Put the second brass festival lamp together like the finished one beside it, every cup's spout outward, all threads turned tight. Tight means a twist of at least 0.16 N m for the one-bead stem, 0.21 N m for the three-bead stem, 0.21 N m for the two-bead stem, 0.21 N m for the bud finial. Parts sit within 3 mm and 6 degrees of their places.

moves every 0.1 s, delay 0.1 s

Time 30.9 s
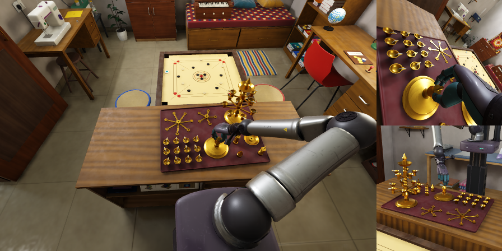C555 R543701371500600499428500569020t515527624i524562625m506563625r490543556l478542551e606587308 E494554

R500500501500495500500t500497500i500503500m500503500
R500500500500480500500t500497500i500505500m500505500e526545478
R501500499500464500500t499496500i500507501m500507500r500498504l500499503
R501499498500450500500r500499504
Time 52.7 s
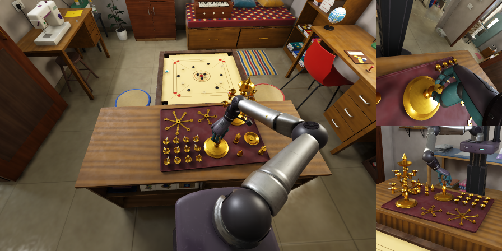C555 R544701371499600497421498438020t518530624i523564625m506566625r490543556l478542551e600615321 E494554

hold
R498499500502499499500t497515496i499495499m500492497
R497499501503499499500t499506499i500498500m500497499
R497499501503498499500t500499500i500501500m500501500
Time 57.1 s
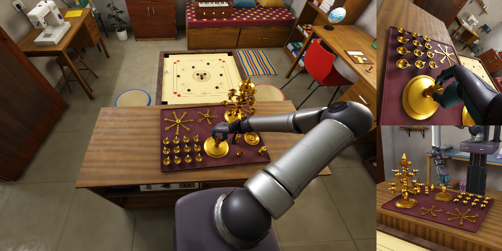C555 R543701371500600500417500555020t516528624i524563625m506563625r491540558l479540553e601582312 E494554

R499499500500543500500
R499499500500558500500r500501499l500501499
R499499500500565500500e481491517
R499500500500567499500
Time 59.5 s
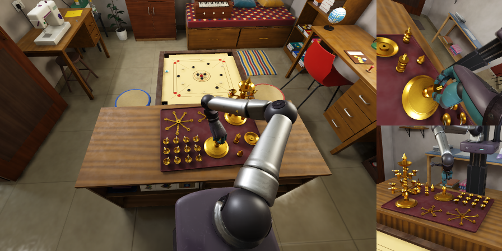C555 R544701371500600499548499412019t516529624i524563625m506563625r490543556l478541551e579607338 E494554

R500500500501528500500
R499500500501528500500e512511493
R499500500500528500500t506530488i497483493m500484492
R499500500500528500500
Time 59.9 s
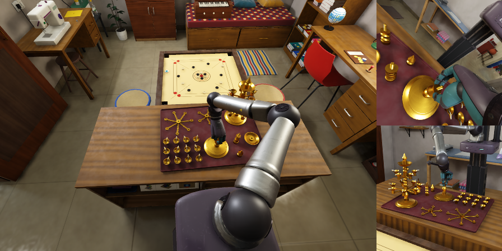C555 R544701371500600500518500402019t514529624i524563625m506563625r490543556l478541551e582610336 E494554

R499500500500527501500
R499499500501522501500
R500499499500495500500t511530488i496484494m498481491
hold
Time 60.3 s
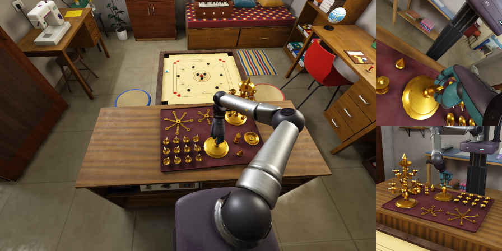C555 R544701371500600499491499400019t511529623i525562625m508565625r490543556l478541551e586612334 E494554

Rt513530488m497481491
hold
hold
R500499499500504500500
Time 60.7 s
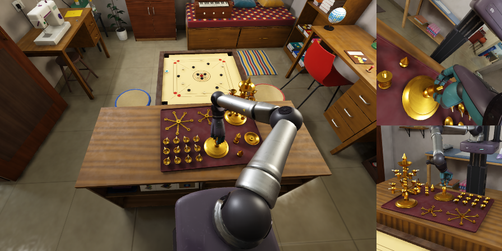C555 R544701371500600499504499400019t513529624i524562625m505563625r490543556l478541551e585612335 E494554

R500499499500508500500t511531487i496482493m500483492
R500499499500511500500
R500499499500511500500
R500499499500508500500
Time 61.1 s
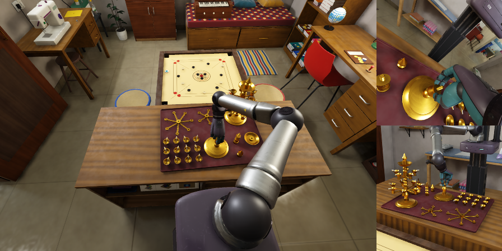C555 R544701371501600499496499400019t513529624i524562625m505563625r490543556l478541551e585612334 E494554

Rt512532486
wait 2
Rt507517495i498491497m500491496
Rt499500500i500499500m500499500
Rt500498500i500502500m500502500
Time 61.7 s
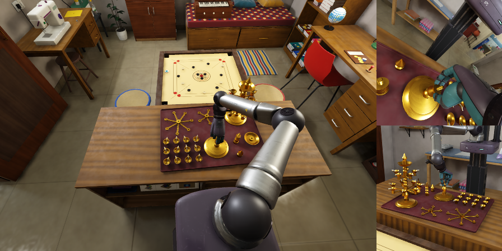C555 R544701371501600499492499400020t513528624i524563625m506564625r490543556l478541551e586612334 E494554

Rt501496500i500504500m500504500
R499499500501501500500t502491500i500511500m500510500r500499502l500499502
Rt502491500i500512500m500511500r500498506l501497503
Rt502494501i500508500m501507500r500499504l501498505
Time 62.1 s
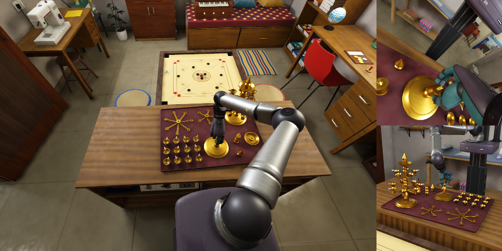C555 R544701371500600499491499400035t513521624i524571625m506571625r490542557l478541552e586612334 E494554

Rt501499501i500502500r500497504
Rr500498503l500499503
Rr500499503l500500502
Rr500500502l500500502
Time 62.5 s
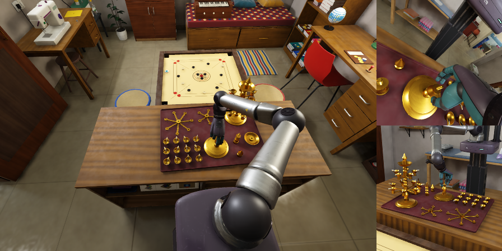C555 R543701371500600500490500400042t514518625i524575625m506576625r490539563l479538557e586612333 E494554

Rr500500502
Rr500500502l500500502
hold
Rr500501501
hold
R499498499m500499500
R495490500500503500500
R488483502500507500500
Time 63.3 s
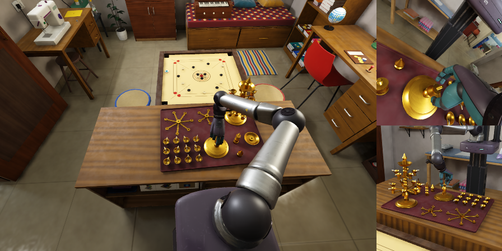C555 R543701371500600500490500400042t514518625i524575625m506575625r490540566l478539560e586612333 E494554

R473483506500517500500
R457489510500527500500
R444499513499534500500
R438506516499538501500
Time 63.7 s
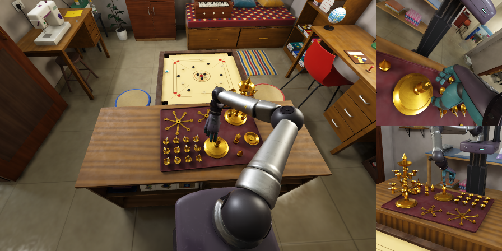C555 R534696373501600499470500405042t514518625i524575625m506575625r490540566l478539560e585611335 E494554

R437510519499540501500
R439512523499542501500
R442513529500543501500
R446514535500543502500
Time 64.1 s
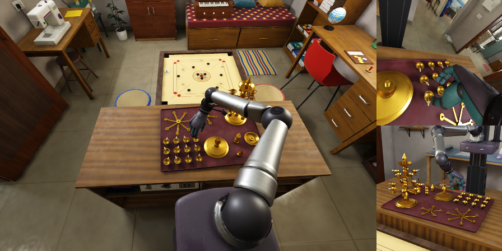C555 R513699380500600498430498428042t514518625i524575625m506575625r490540566l478539560e579616338 E494554

R451515542500543502500
R456514548500543502500
R462514553501543502500
R467514556501542501500
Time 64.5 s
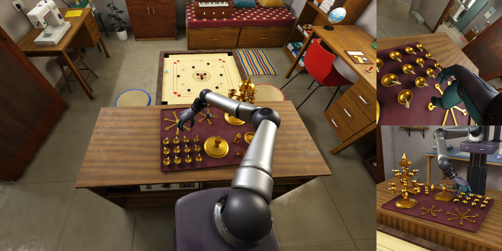C555 R497704395497600497405497470042t514518625i524575625m506575625r490540566l478539560e573621341 E494554

R471515555502539501500
R474516552502536501500
R479518541502528501500
R486518529501520501500
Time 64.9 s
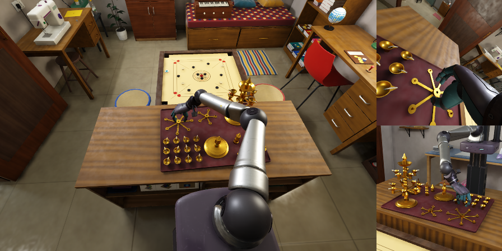C555 R486710413496600499401496514042t514518625i524575625m506575625r490540566l478539560e563624344 E494554

R493513516501512500500
hold
hold
R500499500501500500500
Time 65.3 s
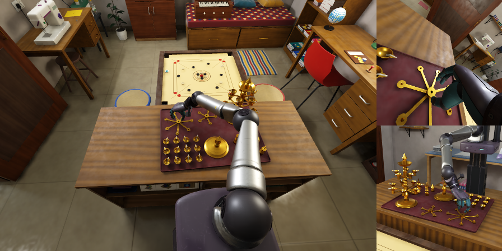C555 R484714419495600500404496528042t514518625i524575625m506575625r490540566l478539560e557627346 E494554

hold
hold
R500506499
R500512499501500501500
R500516499
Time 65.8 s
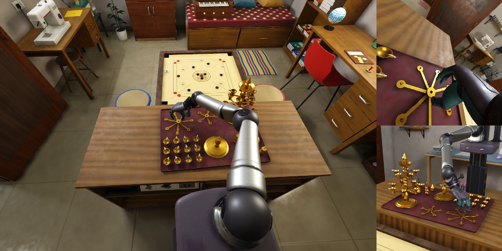C555 R484714419495600501404495528042t514518625i524575625m506575625r490540566l478539560e557628346 E494554

R500517499t501502500
R501516499t501507499i499497500m500497500l501501499
R501516499t500503500i500496500l501500500
R501511499t500508499m500496499r500500499l500500499
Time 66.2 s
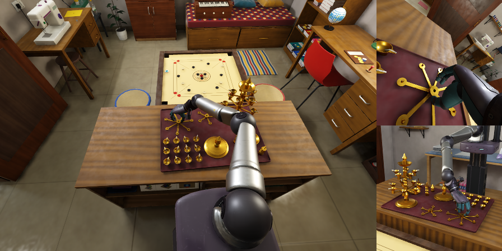C555 R483720419495600502404494528039t515521625i524575625m506574625r490540566l479539559e555632345 E494554

Rt500499500i500499500m500499500r499500500l500500501
hold
Rt500499500i500495500m500496500r500500501
Rt500499500m500495500
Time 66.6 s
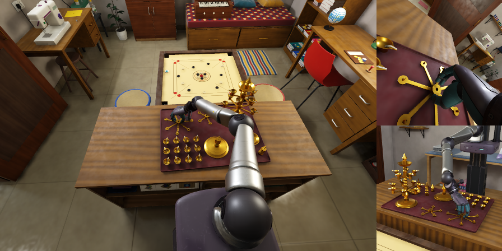C555 R484723419495600502404494528033t515524624i524572625m506571625r490540566l479539560e554634345 E494554

R500501499i500495500m500495500
Ri500495500m500495500
Ri500495500m500495500
Rt500499500i500495500m500495500
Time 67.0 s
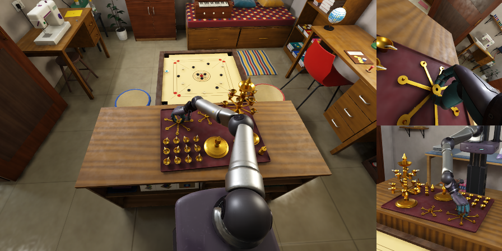C555 R483723419495600502404495528026t515523624i524564625m506564625r490540566l479539560e554634345 E494554

Ri500495500m500495500
Ri500499500m500499500
Rt501509499i499496498m500497498r500500499l500500499
Rt501517497i498493497m499494497r500500497l500500497
Rt502523494i498490496m499491496l501500497
Rt502521495r500500497
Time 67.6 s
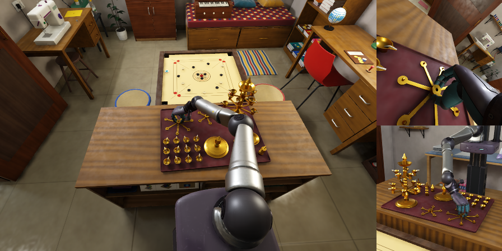C555 R483723419495600502404495528022t515524624i524562625m506561625r490540565l479539559e553634345 E494554

Rt503521494i498488496m500490496r500500497l501501497
Rr500500497
Rr500500497l500500498
Rr500500497l500500498
